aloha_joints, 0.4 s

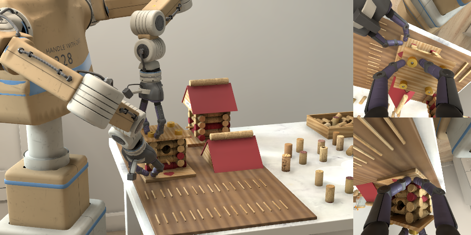R joints 71 19 -114 105 -20 -19 -19, 292 36 36, 6 66 -75, -100 8 -1, 4, tips 0 -10 146, 0 10 147. L joints 102 5 -105 115 -73 4 159, 289 85 142, 0 0 -100, -77 64 0, 29, tips 0 23 146, 0 -22 147. Torso joints 494. Base. Camera 706 -1444 658, -21 93 -29, 98 22 -1
[1.783, 0.084, -1.831, 2.008, -1.269, 0.066, 2.783, 0.23, 0.000, 0.023, 0.146, 0.000, -0.022, 0.147, 1.239, 0.327, -1.991, 1.831, -0.355, -0.335, -0.330, 0.03, 0.000, -0.010, 0.146, 0.000, 0.010, 0.147, 0.494, 0.000, 0.000, 0.000]

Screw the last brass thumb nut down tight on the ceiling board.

[1.832, 0.066, -1.890, 2.015, -1.196, 0.085, 2.797, 0.04, 0.000, 0.015, 0.146, 0.000, -0.014, 0.147, 1.230, 0.320, -1.997, 1.813, -0.356, -0.329, -0.333, 0.06, 0.000, -0.013, 0.147, 0.000, 0.012, 0.147, 0.495, 0.000, 0.000, 0.000]
